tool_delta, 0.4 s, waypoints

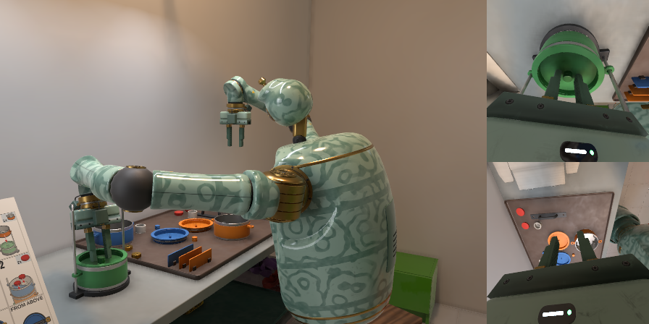R -28 154 1586, 1 100 0, 93 -1 -36, 36. L -354 383 1000, 17 96 -21, 77 0 64, 26. Base. Camera 462, 0 14 99, 100 -1 0

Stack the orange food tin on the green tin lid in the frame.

R500500500 L473502427500500500500 B500500500
